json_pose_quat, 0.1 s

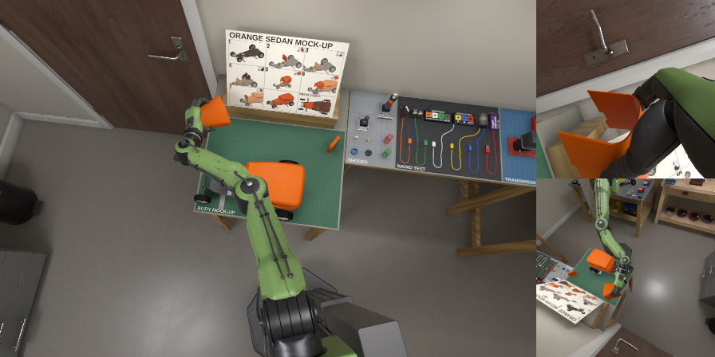R 204 -852 1066, -53 -39 -75, 21 -92 33, 82, tips 15 -3 125, 21 95 127, 4 94 126, -13 91 122. Base. Camera 95 -269 2220, -5 -26 -97, -98 20 0
{"arm": {"position": [0.204, -0.852, 1.066], "rotation": [0.193, 0.935, 0.051, -0.293], "gripper": 0.082, "thumb": [0.015, -0.003, 0.125], "index": [0.021, 0.095, 0.127], "middle": [0.004, 0.094, 0.126], "ring": [-0.013, 0.091, 0.122]}, "base": [0.000, 0.000, 0.000]}

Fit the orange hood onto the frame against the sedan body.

{"arm": {"position": [0.188, -0.834, 1.064], "rotation": [0.150, 0.938, -0.019, -0.312], "gripper": 0.067, "thumb": [0.014, 0.015, 0.126], "index": [0.021, 0.093, 0.127], "middle": [0.005, 0.083, 0.126], "ring": [-0.012, 0.091, 0.123]}}
